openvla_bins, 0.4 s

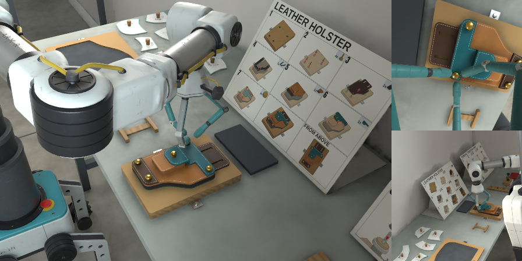R -15 34 986, -1 83 55, -97 13 -22, 20, tips 0 -17 167, 14 8 167, -14 8 168. Base. Camera 704, 0 -76 -64

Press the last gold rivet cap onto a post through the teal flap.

127 129 131 126 119 122 30 128 128 128 128 128 128 128 128 128 128 128 128
